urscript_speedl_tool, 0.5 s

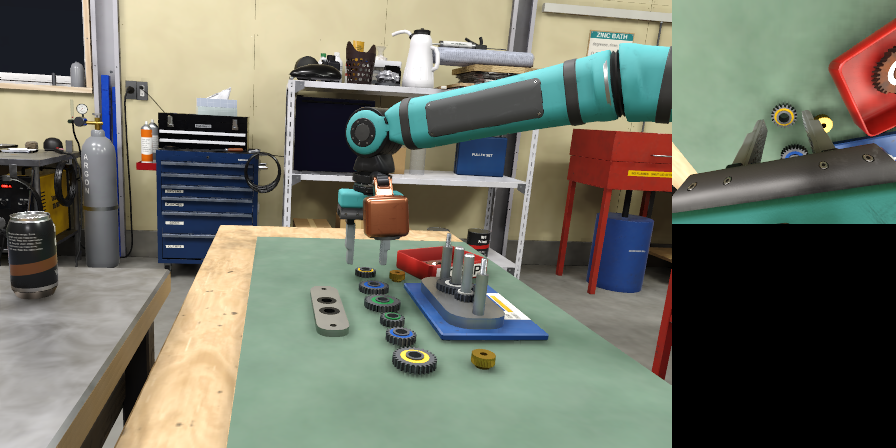R 69 250 905, 0 100 0, 99 0 11, 50. Camera 1098, 1 21 98, 100 -5 0

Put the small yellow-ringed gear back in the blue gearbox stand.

speedl(in_tool([0.000, -0.002, 0.020, 0.00, 0.00, 0.00]), a=5)
rq_move(139)
